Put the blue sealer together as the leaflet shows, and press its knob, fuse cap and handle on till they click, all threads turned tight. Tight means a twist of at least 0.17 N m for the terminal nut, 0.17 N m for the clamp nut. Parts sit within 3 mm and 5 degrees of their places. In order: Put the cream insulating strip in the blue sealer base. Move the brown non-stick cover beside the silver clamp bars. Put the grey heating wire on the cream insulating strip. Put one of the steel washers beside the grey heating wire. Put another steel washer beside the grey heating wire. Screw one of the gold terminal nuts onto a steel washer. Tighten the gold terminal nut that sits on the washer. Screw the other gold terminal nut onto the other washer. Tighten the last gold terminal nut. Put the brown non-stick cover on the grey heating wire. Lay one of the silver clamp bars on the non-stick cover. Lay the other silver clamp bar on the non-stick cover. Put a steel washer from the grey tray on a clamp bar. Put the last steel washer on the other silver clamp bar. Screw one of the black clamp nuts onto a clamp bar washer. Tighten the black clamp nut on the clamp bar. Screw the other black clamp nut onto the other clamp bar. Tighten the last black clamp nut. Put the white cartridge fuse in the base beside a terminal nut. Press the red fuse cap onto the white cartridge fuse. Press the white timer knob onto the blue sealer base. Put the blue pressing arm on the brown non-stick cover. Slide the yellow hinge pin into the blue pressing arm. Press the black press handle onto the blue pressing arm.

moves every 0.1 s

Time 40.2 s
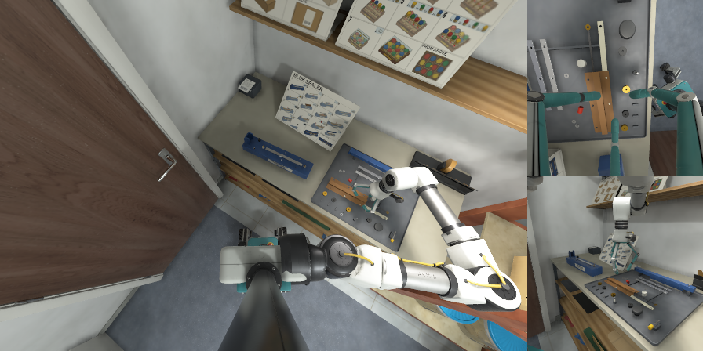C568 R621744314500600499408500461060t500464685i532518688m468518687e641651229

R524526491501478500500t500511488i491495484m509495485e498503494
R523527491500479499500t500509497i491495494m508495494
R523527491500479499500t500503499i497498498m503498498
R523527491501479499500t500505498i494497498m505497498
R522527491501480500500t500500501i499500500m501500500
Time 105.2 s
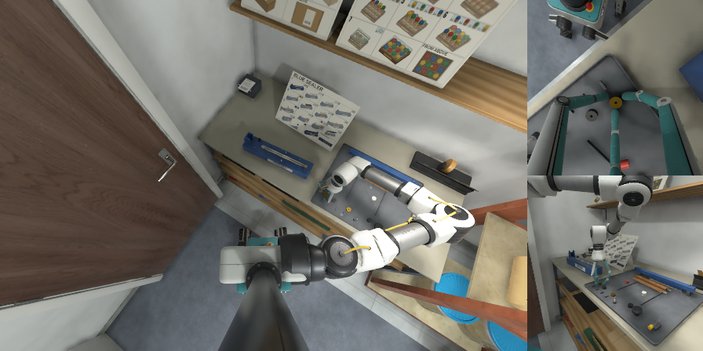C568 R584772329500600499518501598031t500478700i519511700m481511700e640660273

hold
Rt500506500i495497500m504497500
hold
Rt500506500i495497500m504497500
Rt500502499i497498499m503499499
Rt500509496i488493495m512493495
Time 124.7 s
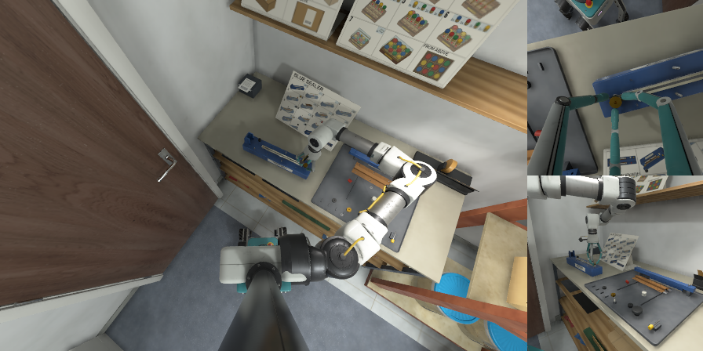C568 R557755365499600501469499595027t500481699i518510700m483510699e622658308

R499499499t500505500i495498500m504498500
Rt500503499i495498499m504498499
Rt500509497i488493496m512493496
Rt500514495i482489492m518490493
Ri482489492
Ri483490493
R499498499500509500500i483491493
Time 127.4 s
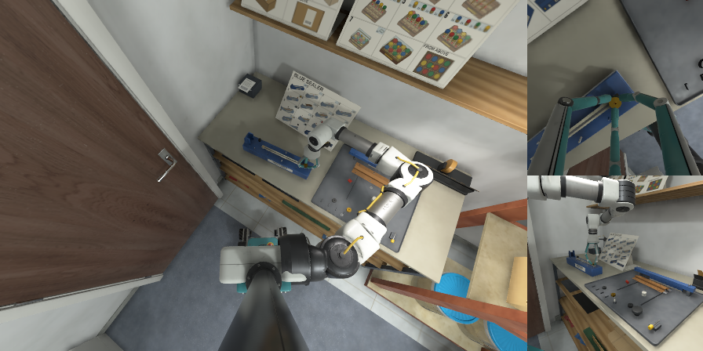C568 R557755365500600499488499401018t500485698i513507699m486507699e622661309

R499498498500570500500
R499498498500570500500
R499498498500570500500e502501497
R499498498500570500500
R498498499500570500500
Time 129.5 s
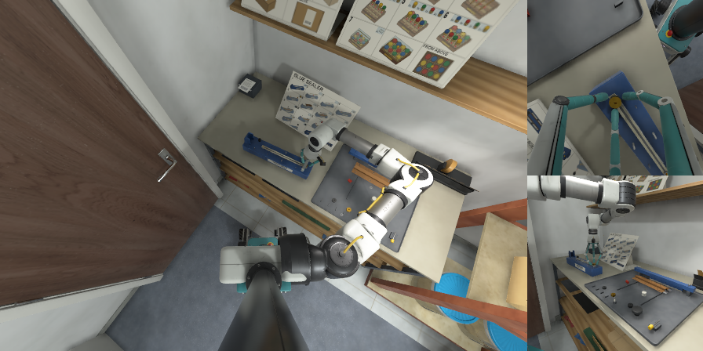C568 R557755365498600499400498492032t500478699i519511699m480511699e622662308

R499499499500431500500
R499499499500431500500
R499499499500431500500e500497501
R499498499501431500500
R499498499501431500500
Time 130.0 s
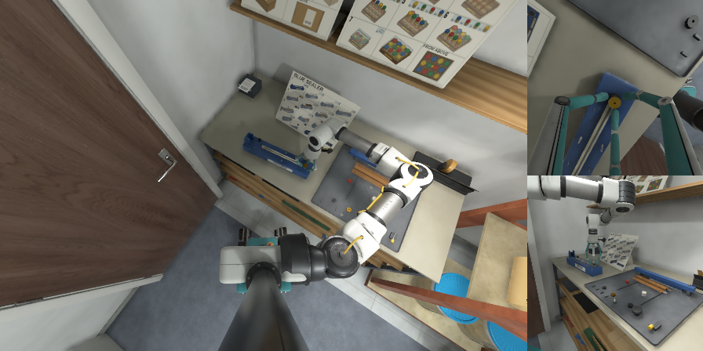C568 R557755365499600499456498410032t500478700i519511699m480511699e622661309

R499498499500430500500
R499499499500430500500
R499499499500430500500e499498501
R499499499500431500500
R498498499501431500500
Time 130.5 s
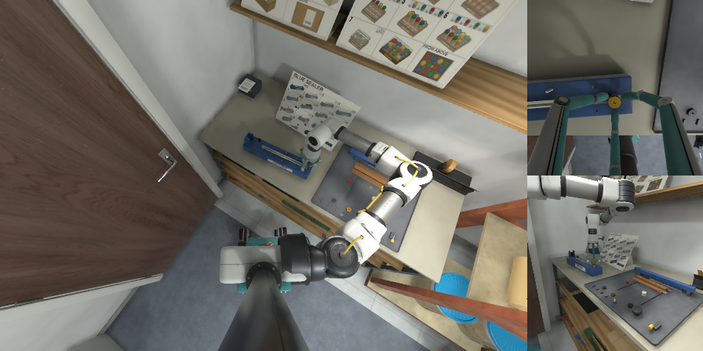C568 R557755365501600498555498416032t500478700i519511699m480511699e621661309

R498499499500431500500
R499499499500431500500e501498499
R499499499500430500500
R499498499500430500500
R499498499500430500500e502498498
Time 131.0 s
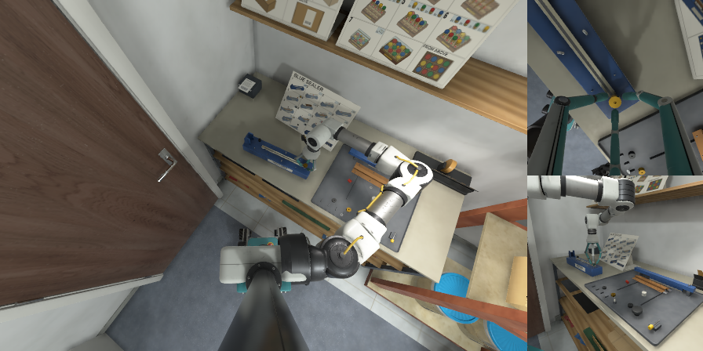C568 R557755365501600500600499494032t500478700i519511699m480511699e621660310

R499498498500431500500
R499499498500431500500
R499499498500431500500e503497497
R500499499500431500500
R500499499500430500500
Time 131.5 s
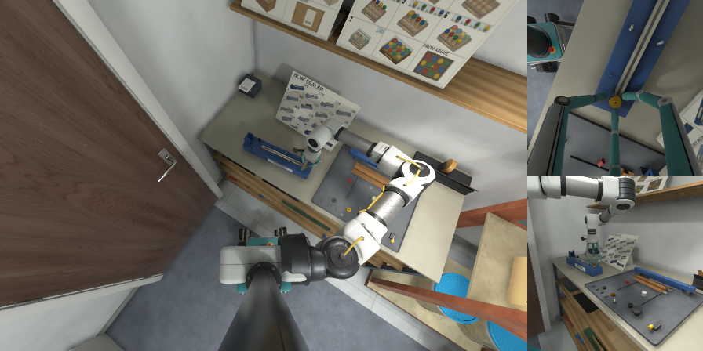C568 R557755365501600501547499588032t500478700i519511699m480511699e621658309

R499499499500432500500
R499499499500437500500
R499498499500447500500t500503500i499499500m502499500e502497498
R499498499500464500500t500505500i497498500m504498500
R499498499500481500500t500505500
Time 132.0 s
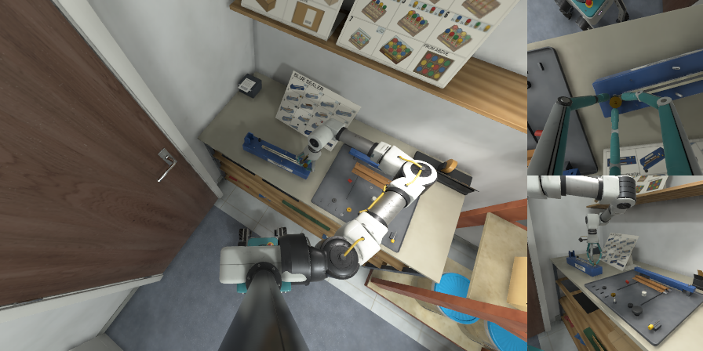C568 R557755365499600501471499596026t500482700i517510699m483510699e622657308

R499499499t500505500i497498500m504498500
Rt500503500i497498501m504498501
Rt500501499i497498500m503498500
Rt500505498i496498498m505497498
Rt500513496i487493495m514492494
Rt500520493i479488491m522487490
Rt500521492i476486490m525486489
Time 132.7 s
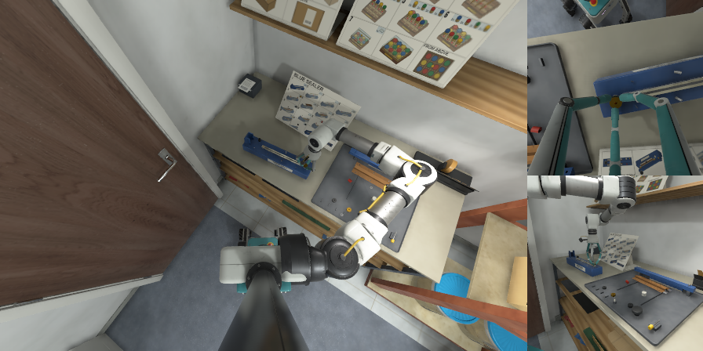C568 R557755365499600501468499595018t500486699i514508699m486508699e622657309

R499498500500503500500m525485488
R499498500500516500500
R499498500500533500500i476488490
R499498500500549500500
R499498500501560500500i474490489m523483489
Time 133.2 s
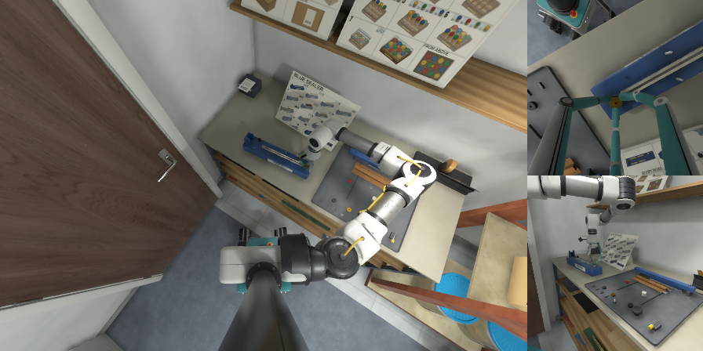C568 R557755365500600501508499600017t500486699i515506699m487509699e622658309

R499498500501567500500e499502500
R499498500500569500500
R499498500500570500500
R500498500500570500500i474491490m523483489e499501501
R500498499500570499500
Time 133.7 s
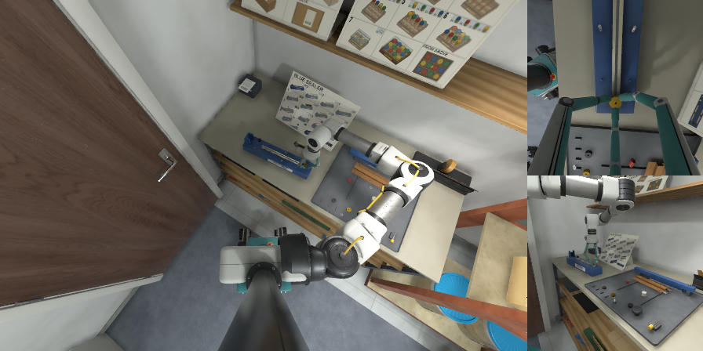C568 R557755365501600501589499545017t500486699i514507699m486508699e621659309

R500498499500570499500
R500498499500570500500
R500498499500570500500e501501499
R501498498500569500500
R500498498500569499500
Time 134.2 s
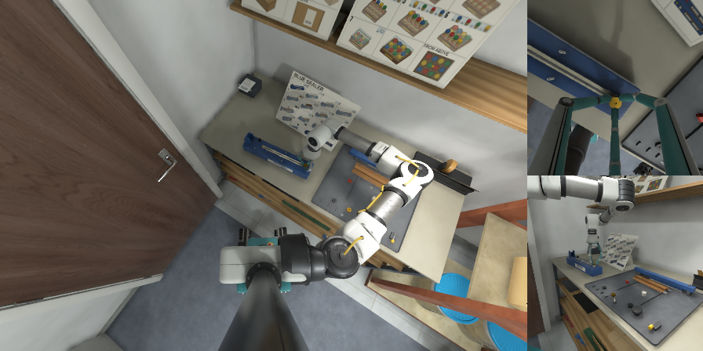C568 R557755365501600500589499455017t500486699i513507699m486508699e621659309

R500498498500569500500
R500498498500570500500
R500498498500570500500e501502498
R500498497499570500500
R499498497499570500500
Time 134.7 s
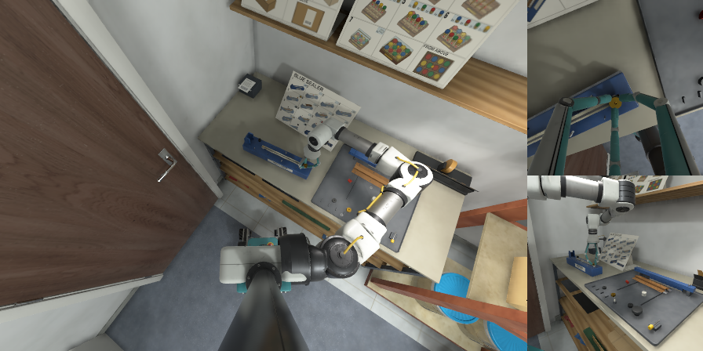C569 R557755365500600499497499400017t500486699i513507699m486507699e622661309

R499498497500569500500
R499498498500569500500e501502498
R498498498500569500500
R498498498500570500500
R498498498500570500500e502500498
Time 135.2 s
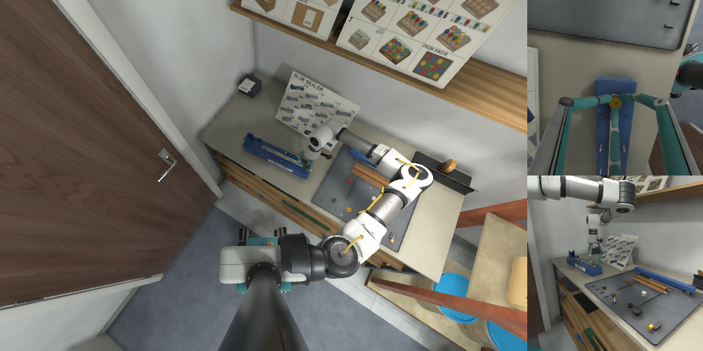C568 R557756365499600499418499443017t500486699i513508699m486507699e622662308

R498498498500570500500
R498498499500568500500
R498498499500562500500
R498498499500553500500t500514496i481493493m519488492
R498498499500536500500t500505499i494497498m507496498
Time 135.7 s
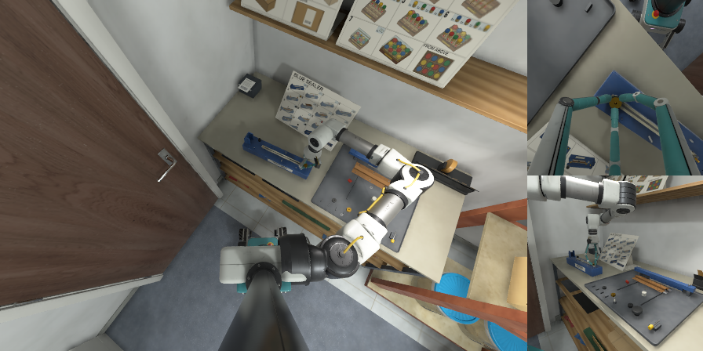C568 R557755365499600501409499540018t500485699i513508699m486507699e622662307

R499498500500519500500t500499500i501500500m499500500
Ri501501500m499501500
R499499499t500499500i501502500m498501500
Rt500499500i501502500m498501500
R499499499500500500500t500497500i502502500m497501500
Rt500497499
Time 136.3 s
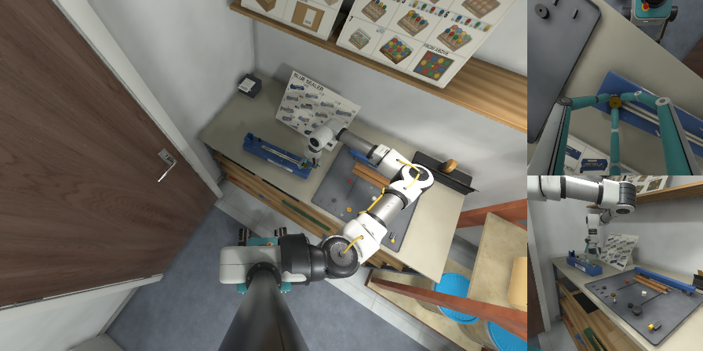C568 R557755365499600501413499550024t500482699i516509699m483509700e622662307

Rm498501500
Rt500498500i501501500
Rt500498501
Ri501501500m500501500
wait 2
R500499499500483500500
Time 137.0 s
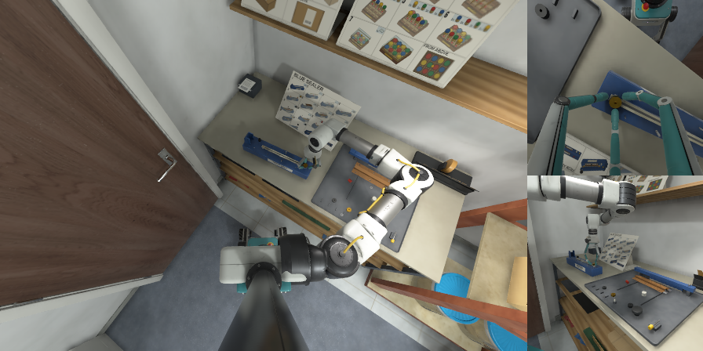C568 R557755365499600500413499549031t500478700i519511699m481511700e622662307

R500499499500466500500e501497499
R499499499500448500500
R499499499500437500500
R498499499500431500500
R499499499500429500500e499499501
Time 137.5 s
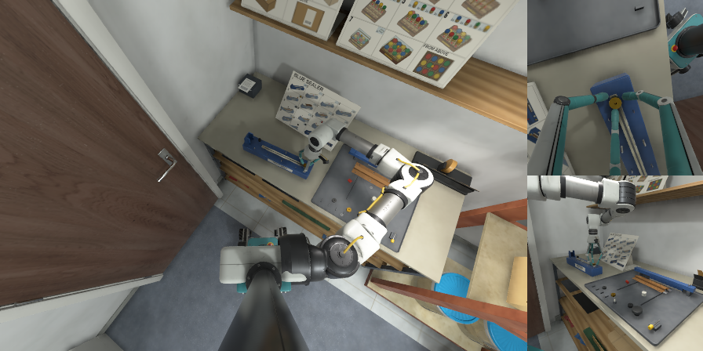C568 R557755365499600499405498469031t500478700i519511699m481511700e622662308

R499499499500429500500
R499498499501428500500
R499499499501428500500e499498501
R499499499500428500500
R499498499500428500500
